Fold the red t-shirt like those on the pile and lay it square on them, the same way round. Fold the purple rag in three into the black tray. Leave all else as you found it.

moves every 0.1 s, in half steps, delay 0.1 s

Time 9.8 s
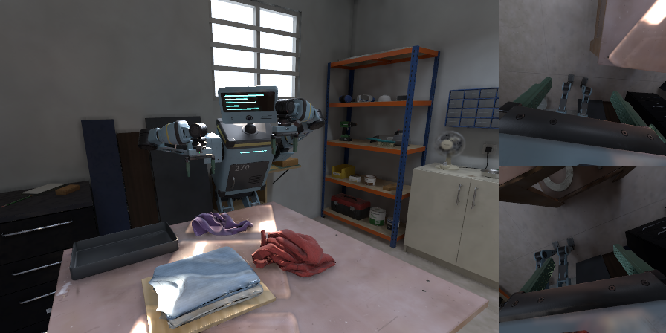C514 R440582554500600500408500460110e369540582 L543556557499600499409499459110e592519614

hold
R500496500 L500496500
R500484500e500480504 L499484502e504506491
R500470500e500462507 L499468502498500499500e503504485
R500458500498500499500e501450510 L499456502e499492487
R499450502e500442512 L499448502e494480491
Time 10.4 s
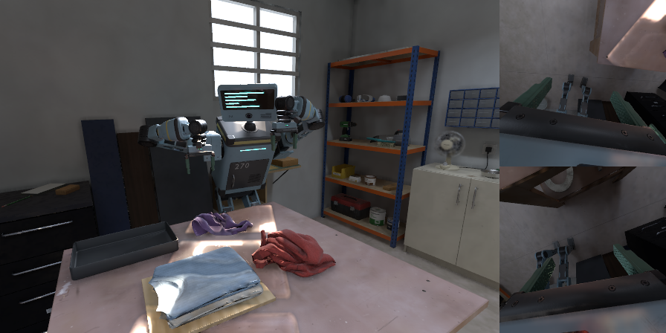C514 R440578554500600500408500460110e369536583 L543550558500600499409499459110e592520612

R499444502e501436513 L499444502e492470497
R500452500e501440510 L500452500e493468500
R502458501500500500500e502444508 L500458500498500499500e494468501
R500460500e501444510 L497458501e493466503
R500460500498500499500e500442512 L499458502e492466505
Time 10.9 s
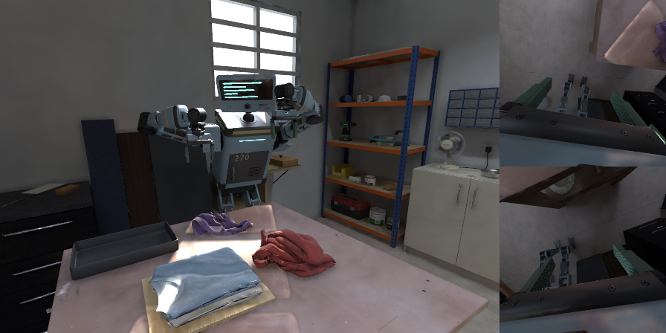C514 R440564555500600499408500460110e369519586 L542536558500600498409499459110e590512611

R499456502e501436513 L499456502e491462506
R499456502e503432514 L500456500e489458510
R500456500e505430515 L500456500e488460511
R500460500e506434513 L500462500e488464511
R500464500e507436512 L501468498e485468512
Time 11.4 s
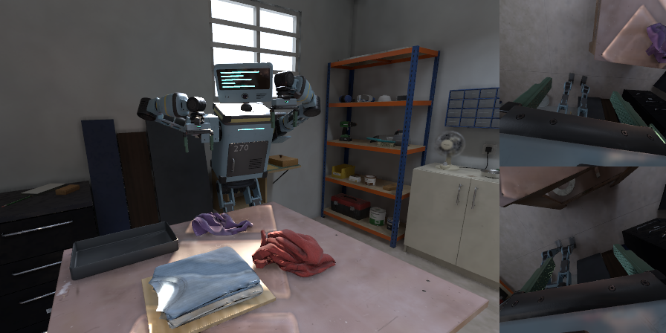C514 R439552555501600499408500460110e369502590 L542524558500600498409499459110e587501614

R501472498502500501500e510432511 L499474497e481470514
R501486498e512442508 L500488496502500501500e484480511
R502500497502500501500 L503506495503500502500e492500502
R501506498 L503512495
hold
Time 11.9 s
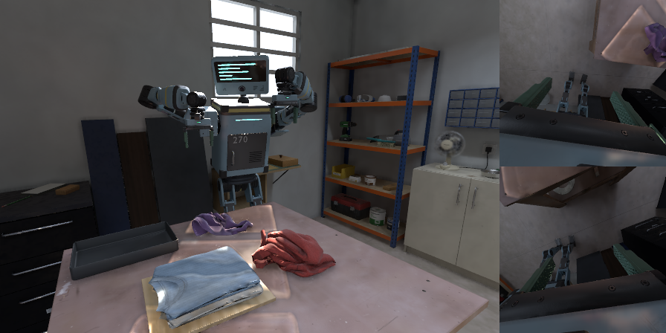C514 R440548554499600500409500460110e372486592 L543521557499600500409499459110e583495616

hold
R499496502500500500500
hold
R503498499501502498500
R504498500502506494500
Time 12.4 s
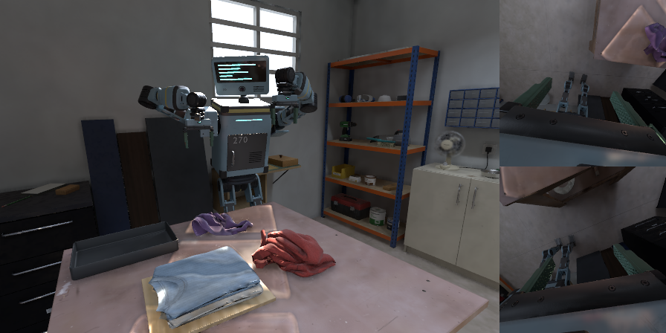C514 R440548554500600501408500460110e372487591 L543521557499600499409499459110e583496616

R509500504502510489500 L500498500
R516500505504516483500e488512507
R523498505507522478500e485514509
R528496504511526472500e482520510
R534494506513532465500e479528510
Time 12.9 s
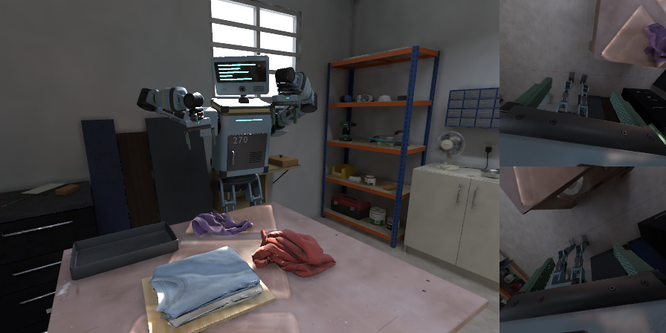C514 R445548555518598505404519477110e369491593 L543521557499600499409499459110e583496616

R540488504516536460500e478532512
R547482502521540456500e477540509
R552476498528546454500e477548506
R556464494534550448500e477548509
R557452489539550444500e477552509
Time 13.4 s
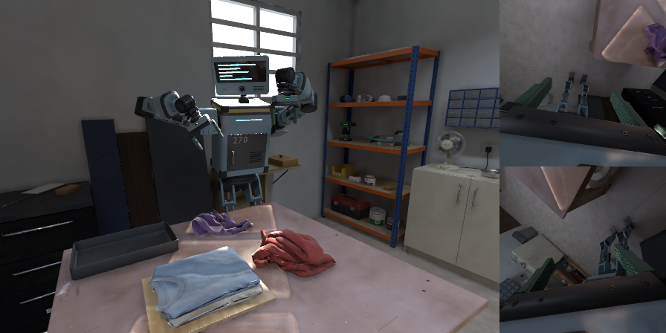C514 R458542555560580509421556524110e363501596 L543521557499600499409499459110e583496616

R555442481545552441500e481562504
R552434472555552438500e486568500
R546428463564550434500e494572494
R538422453571546434500e497574491
R530418446579542432500e501574487
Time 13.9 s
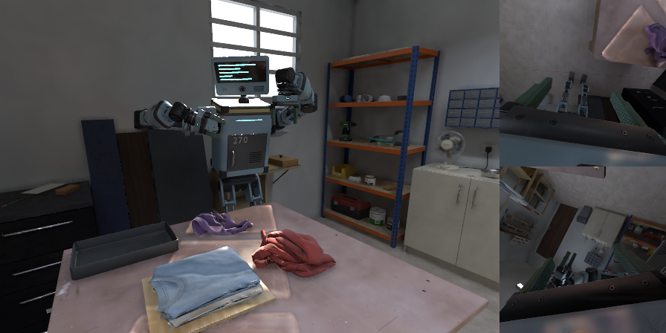C514 R471524546596528500484553583110e359519595 L543521557499600499409499459110e583496616

R521426438589538432500e509578482
R516434427597530432500e521576471
R517442423599522431500e526570467
R519464419606516433500e538570460
R525486421610510437500e544564457
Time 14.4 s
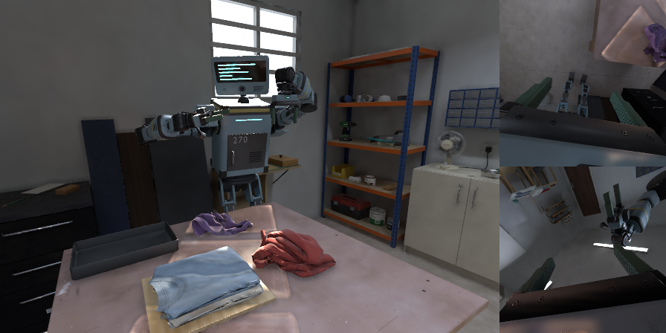C514 R476508527593477472517460590110e365539587 L543521557499600499409499459110e583496616

R536500426612504441500
R551520433615498443500
R568538446614494450500
R588556464614490457500
R602566485613488466500
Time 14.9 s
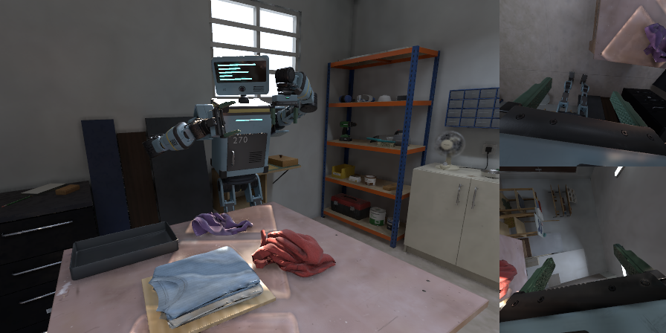C514 R493515510581480445478402504110e383551573 L543521557499600499409499459110e583496616

R607572505609490475500e579506448
R601574517605494485500e573488450
R583570523600500493500e567476455
R559566519592508502500e557468463
R532550516581516507500e547456468
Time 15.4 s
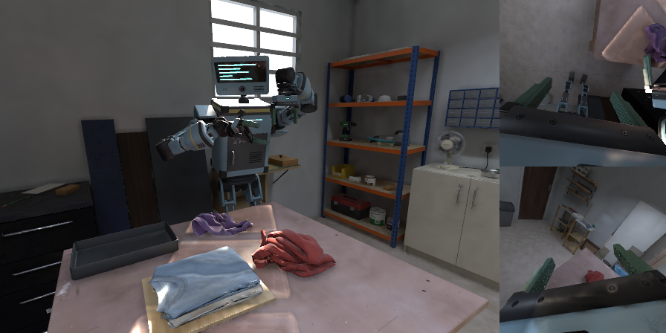C514 R517534514581523446465445424110e402548560 L543521557499600499409499459110e583496616

R514544516573522512500e536452473
R499536516564526515500e531452477
R490526520557526518500e528448482
R482524524555528519500e524450485
R475516527547528519500e522452488
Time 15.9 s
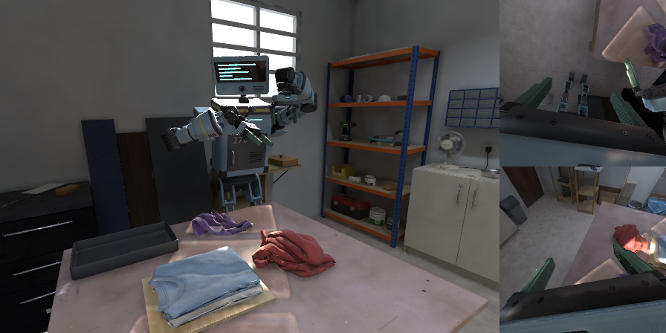C514 R517543519565560454451486414110e409537555 L543521557499600499409499459110e583496616

R473514528541528522500e521454490
R472506529534526522500e522454492
R470504528531526522500e518458495
R468498527527524520500e517460496
R469494525521522519500e513464499
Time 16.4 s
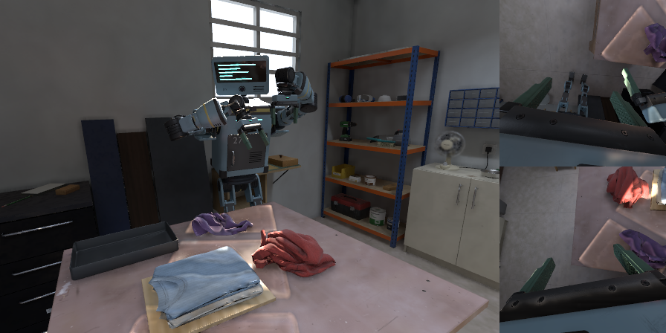C514 R508545528537586466429503429110e416523553 L543521557499600499409499459110e583496616

R471494522517520518500e510468499
R475492520514518516500e510472499
R479494517513514513500e507480500
R482492512510512511500e506482502
R485494509506510509500
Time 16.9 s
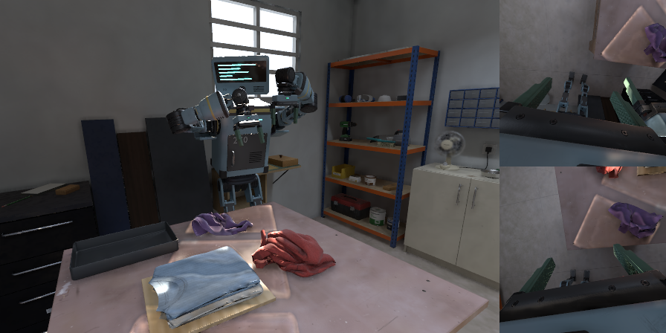C514 R502543532521594473419502441110e418517553 L543521557499600499409499459110e583496616

R491496506
R495500504502502501500
hold
hold
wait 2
L497500501
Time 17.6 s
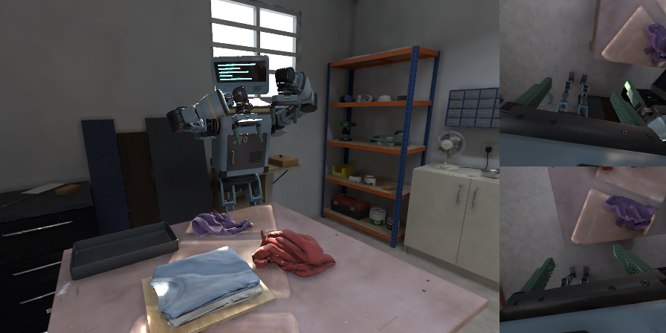C514 R500543534518595474417500444110e418515553 L543521557499600499409499459110e583496616

L493500500500498504500
L487498499499496509500
L482496498497494512500
L478494498496492514500e507494504
L472492499498490518500e507492507
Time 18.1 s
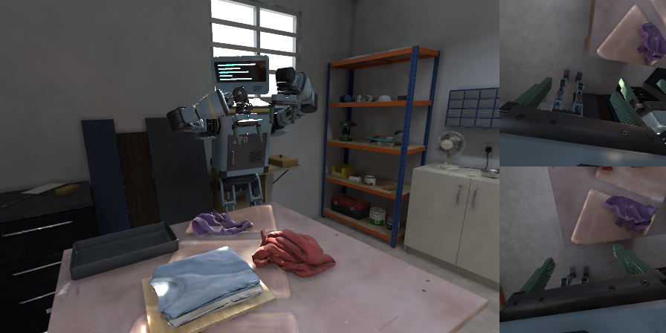C514 R500543534518595474417500444110e418515553 L538520557491600497411490455110e584496616

L467490500498488522500e508496505
L461484498497486527500e510496507
L455482500499484531500e510498507
L452478500500480533500e512498508
L448468502502478537500e516496513
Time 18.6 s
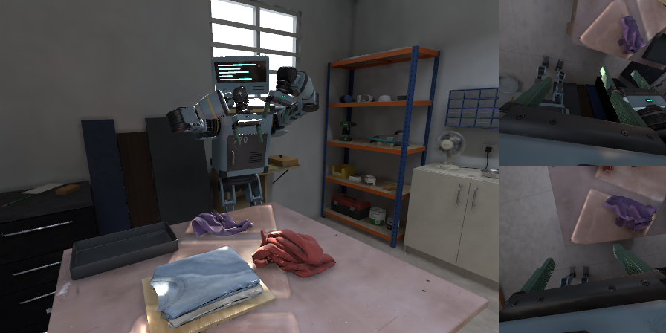C514 R500543534518595474417500444110e418515553 L529516557469595493422471445110e586495617

L444466506511474543500e515500510
L444466509517472547500e517506506
L446462513525470550500e519508508
L450462515536468552500e519512508
L454458513543466552500e518514505
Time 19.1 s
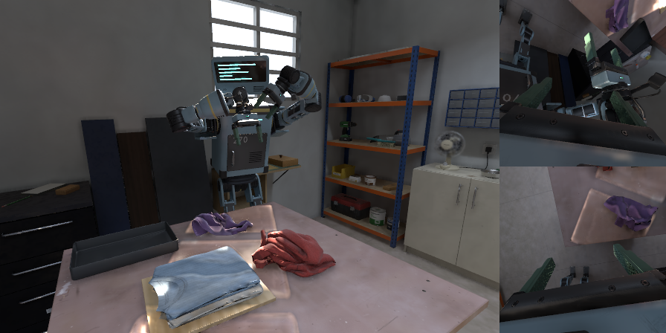C514 R500543534518595474417500444110e418515553 L512505559431572494461456419110e591496620

L460454510550466551500e520518506
L467448507556466553500e520520506
L473434501563466557500e521516509
L484434495570468557500e521520509
L495434485576470559500e522522507
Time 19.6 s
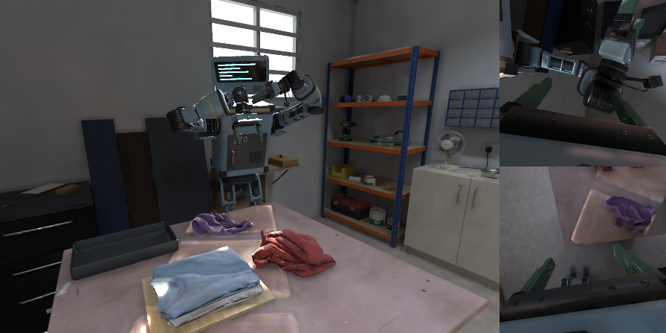C514 R500543534518595475417500444110e418515553 L504490560405530496504501400110e596500622

L505428477581472559500e522520510
R500500500 L513432468584474562500e521524509
L520432458586474563500e519522508
L527442451586476563500e516520508
L538462441587478564500e517524506
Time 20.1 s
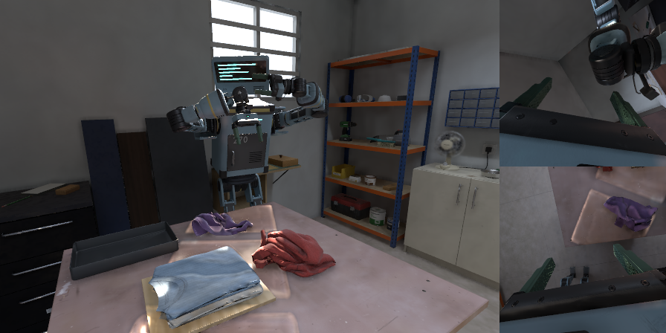C514 R500543534518595475417500444110e418515553 L509471551405481475502576435110e602506625

L546474437589480562500e516520508
L553500432593482562500e516522508
L555518433595484564500
L556542436596484562500
L554566442597486560500
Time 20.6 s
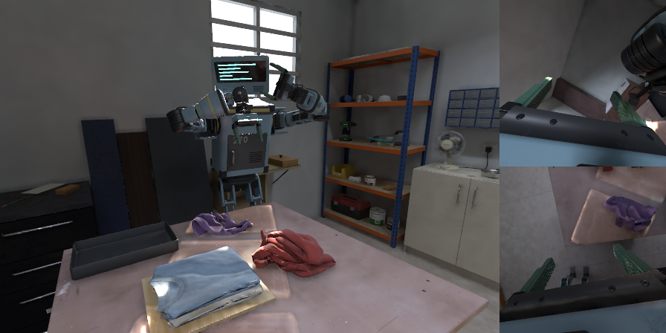C514 R500542534518595474417500444110e418515553 L521471535426468440458590504110e605510627

L549582453595484556500
L549592465588480548500
L547592478579478537500e514512511
L550586489569476526500
L553584499560474517500
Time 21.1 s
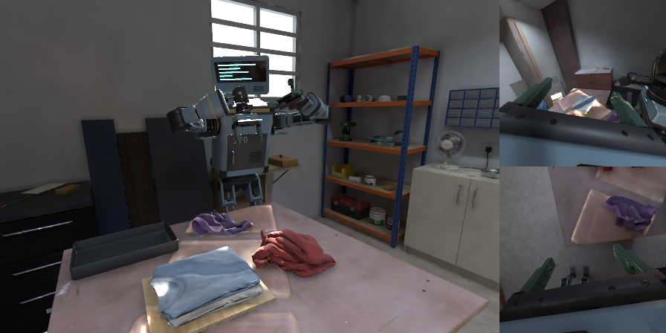C514 R500543534518595475417500444110e418515553 L536497525451505413418531548110e610515630

L554576509553472510500e511504512
L554574516551472507500e510506511
L554572523549472505500e510502511
L554568530547472504500e510500511
L553566536547472504500e510502511
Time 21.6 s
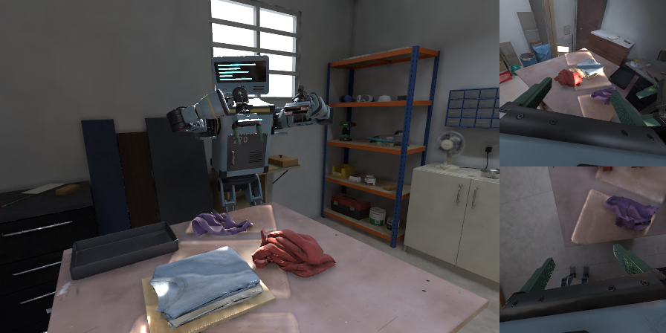C514 R500543534518595474417500444110e418515553 L550515529470540413406505535110e612516633

L548560543544474505500e508500510
L546556547541474503500e507500512
L546552551539474502500e508500510
L540542552538476501500e506500509
L537542553536478499500e506502506
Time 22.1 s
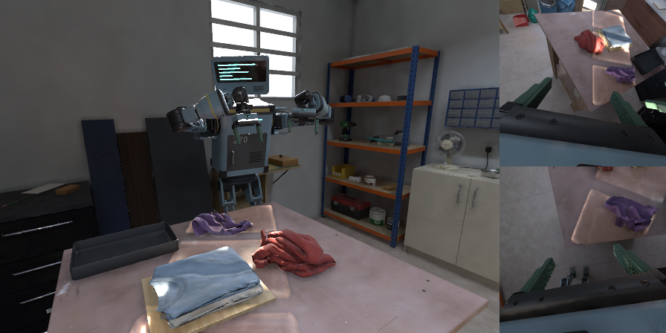C514 R500543534518595475417500444110e418515553 L564532543489573433401491507110e615517637

L535530553530480498500e506498509
L531530551528482497500e505502508
L528524549528482497500e504500505
L526520545525484497500e504498505
L525520542524486496500e504502505
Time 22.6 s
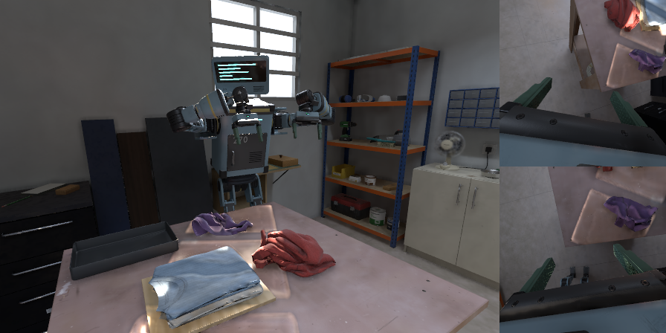C514 R500543534518595475417500444110e418516553 L572540557500589454401493488110e617517639

L521510537519488496500e503500507
L518510535517490496500e505500508
L514510530514490497500e504502505
L512506522511492498500e503502502
L508502517508496498500
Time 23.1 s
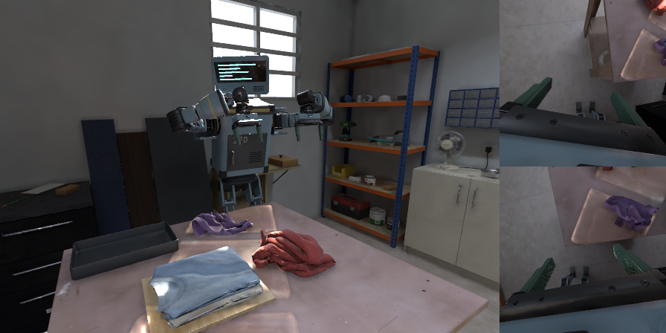C514 R500543534518595474417500444110e418515553 L576542565506594466402498478110e618517641

L507502512506496499500
L505500508
hold
hold
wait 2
B501502498
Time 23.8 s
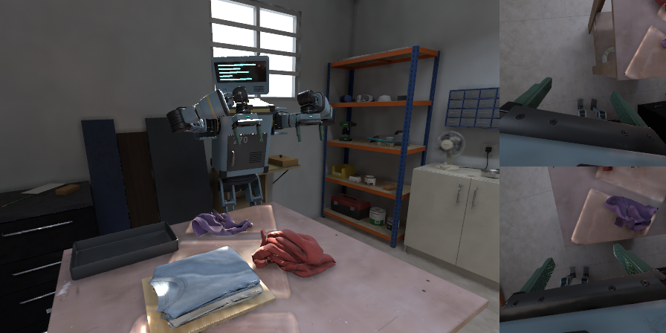C514 R500543534518595474417500444110e418515553 L577543568507595470403500476110e618517641

B502504496
B504505495
B505507493
B506509491
B507511489
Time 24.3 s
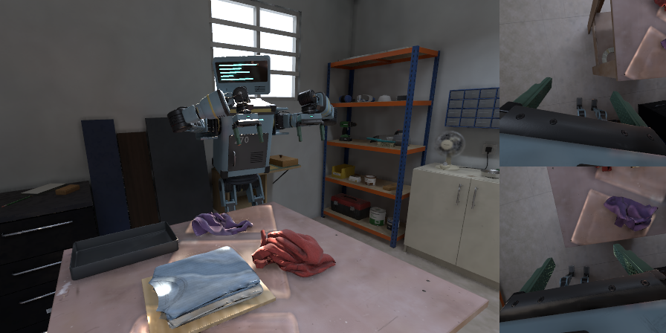C514 R501543533517595474416500445110e419515553 L578543566507595470403500477110e620517639

B509512488
B510514486
B511516484
B512517482
B513519481
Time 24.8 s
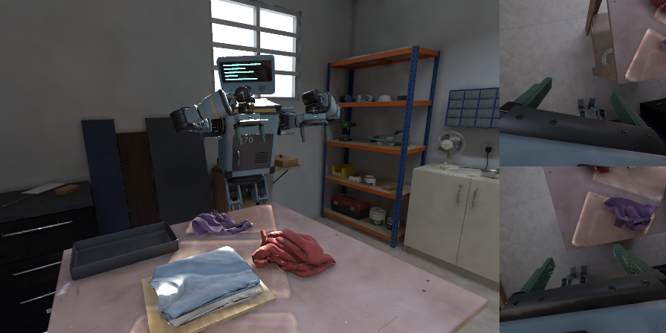C514 R503543530516595473413500450110e423515556 L582543559505595469401500483110e629517628

B515521479
B516522477
B517523476
B517525475
B518526473
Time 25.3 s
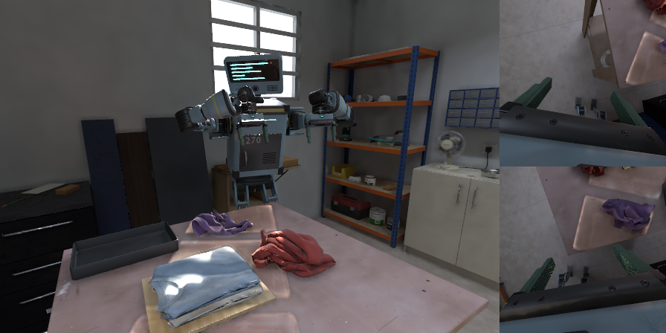C514 R506543526514595472409500458110e428515559 L587543548502595469400500491110e640517612

B520527471
B521529470
B521530470
B522531469
B523532467
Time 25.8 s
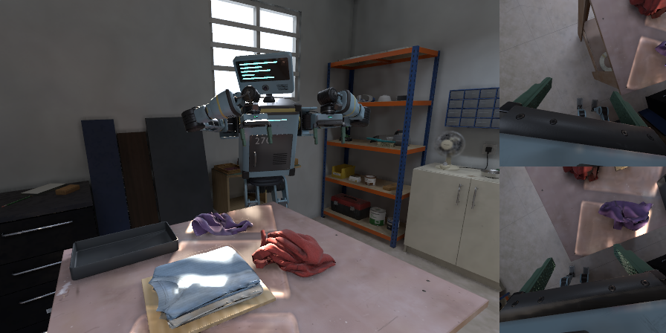C514 R509543521510595471405500468110e436515562 L592543533499595469400500503110e652517591

B524533466
B525534465
B526535464
B526536463
B526536462
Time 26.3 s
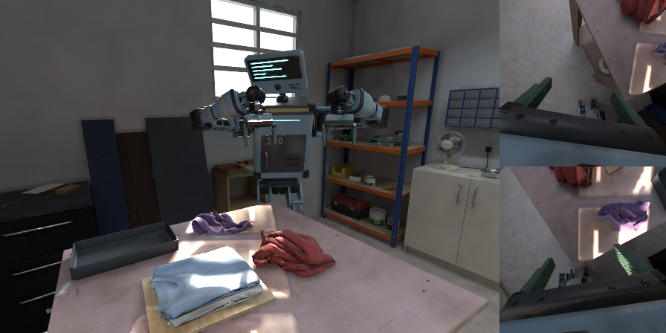C514 R512543514506595469402500481110e445515564 L596543515495595469401500516110e663517563

B527537462
B527537461
B528538461
B528539460
B529539460
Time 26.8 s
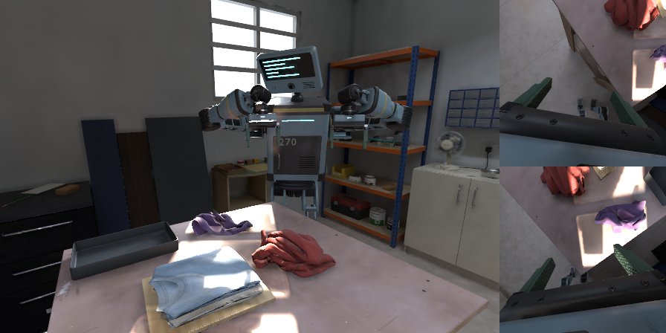C514 R514543506502595469400500496110e455515565 L597543494490595470405500531110e671517532

B529538460
B529539459
B528539459
B528539459
B529540460
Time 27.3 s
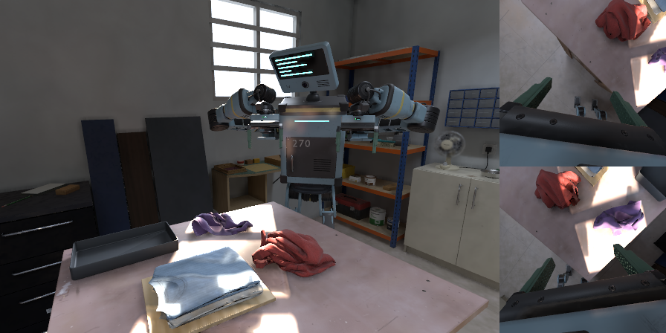C514 R515543497497595469401500512110e466515565 L595543472486595472411500545110e674517498

B529540460
B528539460
B528538459
B529538460
B528538461
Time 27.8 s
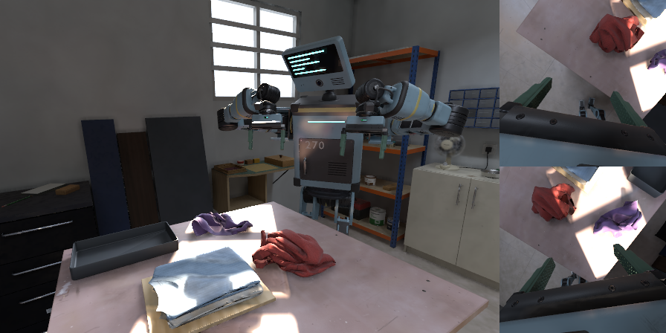C514 R514543488492595470404500527110e477515563 L590543452482595475419500558110e672517465

B527538461
B527537461
B526536463
B526535464
B525534465
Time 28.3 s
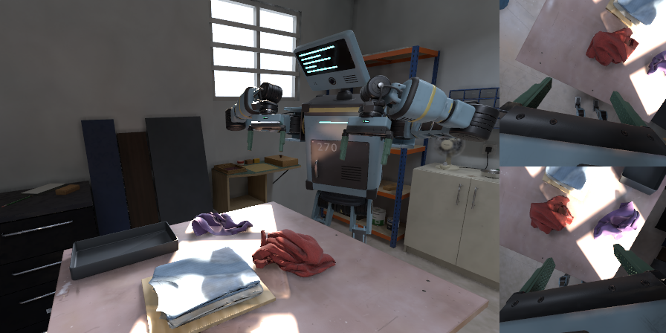C514 R513543480488595471409500541110e486515559 L582543432478595478428500570110e665517434

B525534465
B524533466
B523532467
B522531468
B521530469
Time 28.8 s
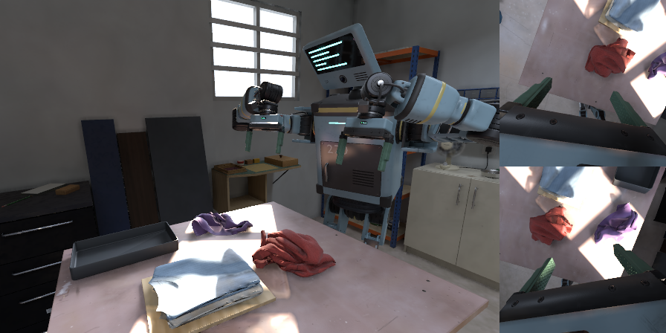C514 R510543473484595473414500551110e493515556 L574543418476595481437500578110e657517412

B520529470
B520527472
B519526473
B518525475
B516524476
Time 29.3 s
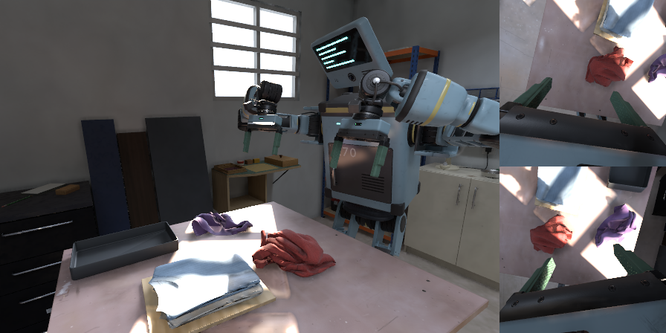C514 R507543467481595475421500562110e500515551 L563543405473595484447500585110e645517387

B515522478
B514520479
B513518481
B512517482
B511516484
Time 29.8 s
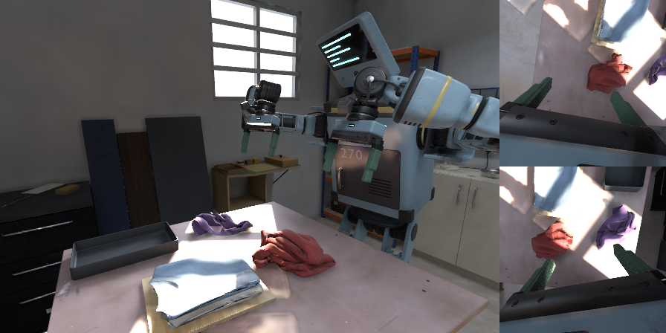C514 R504543463479595477426500568110e504515547 L556543396472595486454500589110e636517373

B510514486
B509512488
B507511489
B506509491
B505507493
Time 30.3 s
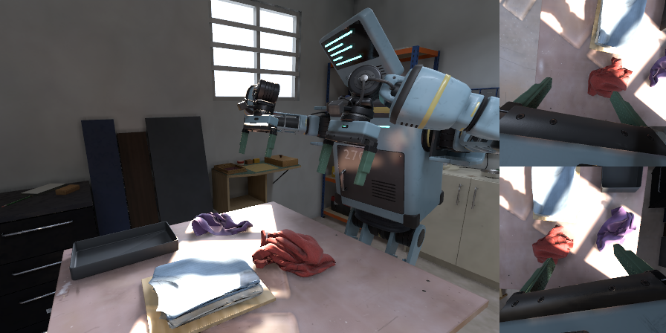C514 R503543461478595478430500571110e507515545 L550543392472595487459500591110e630517365

B504505495
B502503497
hold
hold
L494502501497506501500
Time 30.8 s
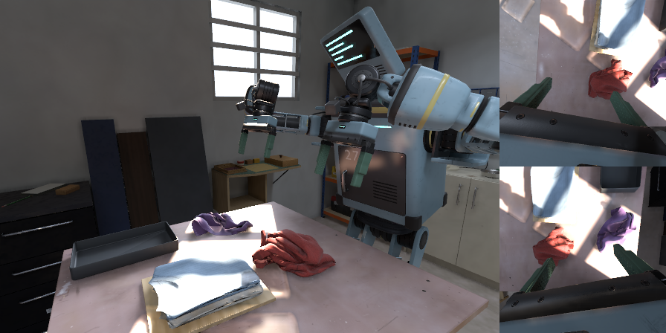C514 R502543460478595478431500572110e507515545 L549543390471595488460500592110e628517363

L487504499493514500500
L479508499491520499500
L475508498488524500500
L471508498487528499500
L468510498486532500500
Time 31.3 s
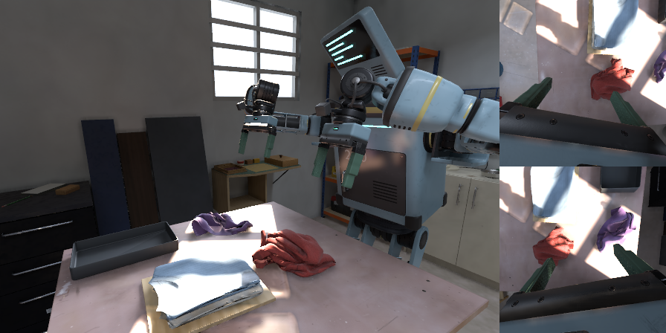C514 R502543460478595478431500572110e507515545 L544544390469594485476508597110e625517364

L465510499486534500500
L466510497486534500500
L468510498486532500500
L468510498484532499500
L466510497484532499500
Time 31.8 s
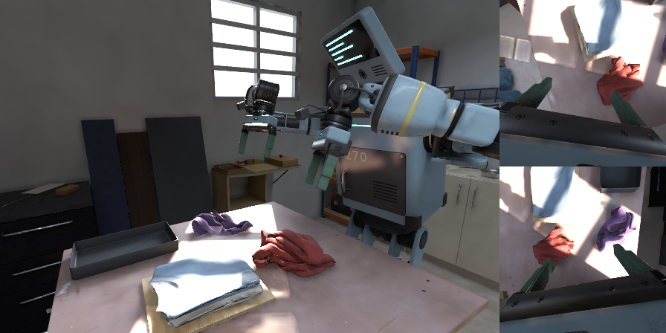C514 R502543460478595478431500572110e507515545 L535547389465592482507521597110e620518367

L467510500486534500500
L467510500486534500500
L468510498486532500500e487496508
L468508498486532500500
L465508499484532502500
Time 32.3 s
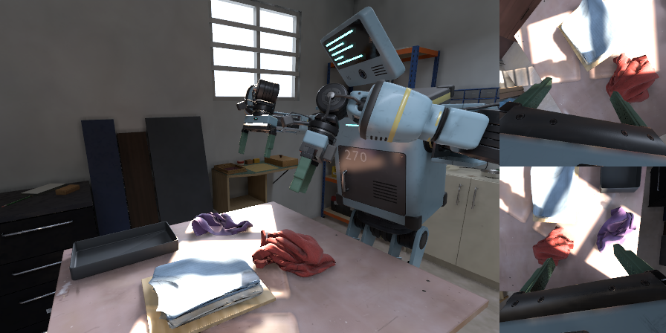C514 R502543460478595478431500572110e507515545 L526550389460589481536535586110e616518369

L466512502483532501500
L467510500484532499500
L468508498486534500500
L467510500486534500500
L467510500486532500500
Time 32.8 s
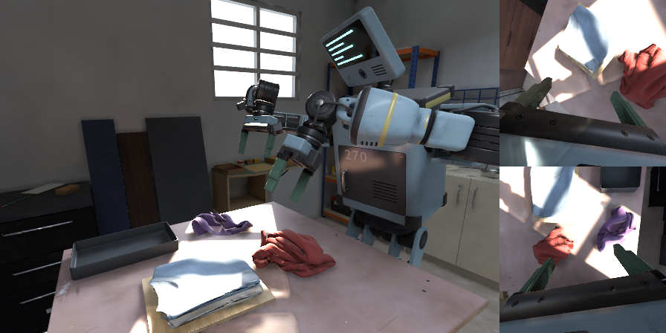C514 R502543461478595478431500572110e507515545 L517552389454587481561546565110e612519372

L467510500486532500500
L467510500484532499500
L468512498481530500500
L469514499479530499500
L472516499478530498500
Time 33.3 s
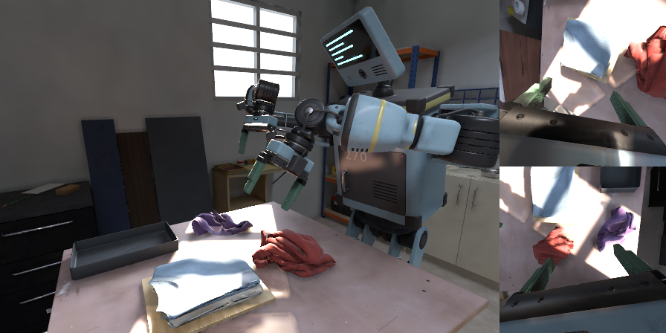C514 R502543460478595478431500572110e507515545 L508555388449584482575553539110e608520374

L469514499478528498500
L471514498478528498500e482494517
L469514499478528498500e483496515
L471514500478528498500
L471518500478528498500
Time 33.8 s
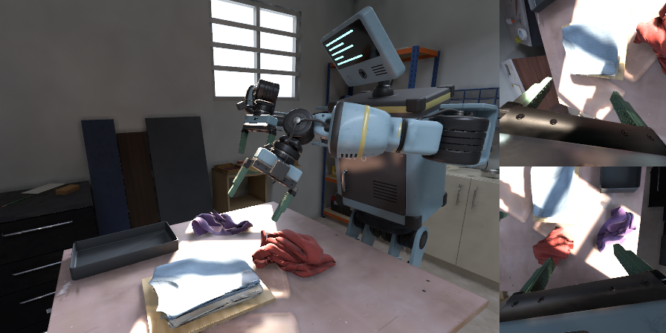C514 R502542460478595478431500572110e507515545 L500559388446582479583556505110e603520379

L471510498477528499500
L469514499478528498500
L471516500478528498500
L471516500478528498500
L469514499478528498500
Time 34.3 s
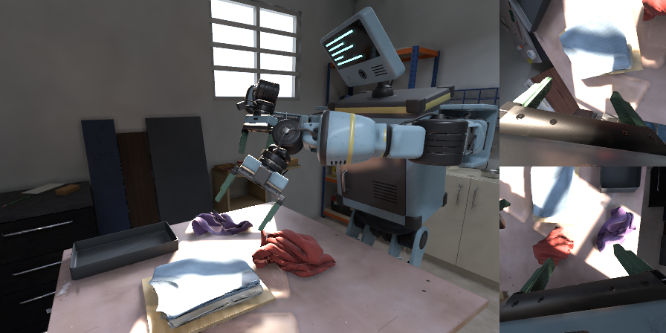C514 R502543461478595478431500572110e507515545 L492563388443578477581551471110e598522384

L469514499478528498500
L471514500477528499500
L470514502477528499500
L469514499478528498500
L469514499478528498500
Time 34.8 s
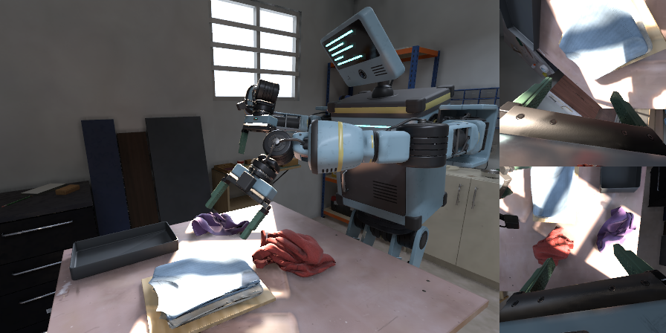C514 R502543460478595478431500572110e507515545 L483568388438574476569537438110e593525390

L471516500478528498500
L473514501479526499500
L475512503482524498500
L481508500485518497500
L486506500488512500500
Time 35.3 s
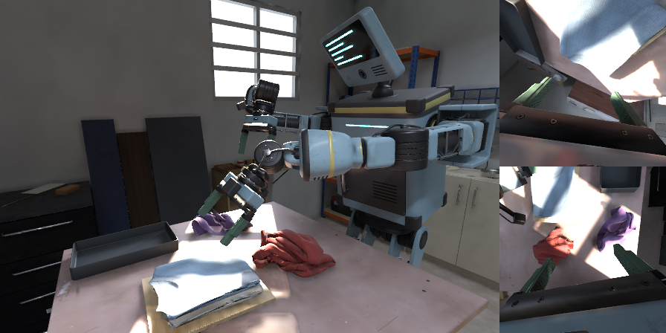C514 R502543460478595478431500572110e507515545 L476571388434572477553523418110e589528396

L493504500494506501500
hold
L501498498500500500500
L500498500
hold
